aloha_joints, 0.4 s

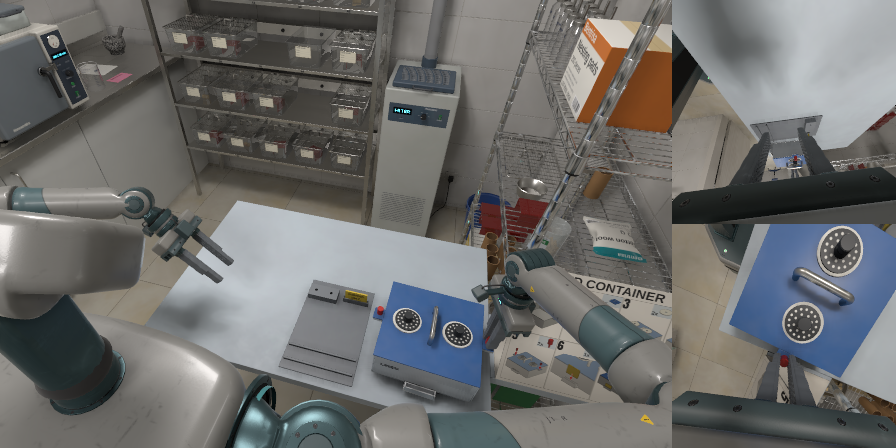R joints 101 76 -114 104 -91 76 -78, 512 -525 107, 0 0 -100, 96 27 0, 14. L joints 83 63 -97 121 111 -44 -46, 494 158 158, 1 -71 -70, 100 2 0, 50. Torso joints 769. Base. Camera -52 -285 912, 71 19 -68, 27 -96 2
[1.444, 1.106, -1.687, 2.116, 1.941, -0.764, -0.794, 0.39, 1.768, 1.323, -1.997, 1.815, -1.584, 1.331, -1.356, 0.11, 0.769, 0.000, 0.000, 0.000]

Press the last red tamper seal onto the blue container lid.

[1.445, 1.106, -1.687, 2.116, 1.940, -0.764, -0.793, 0.39, 1.756, 1.321, -1.998, 1.812, -1.587, 1.319, -1.357, 0.00, 0.769, 0.000, 0.000, 0.000]
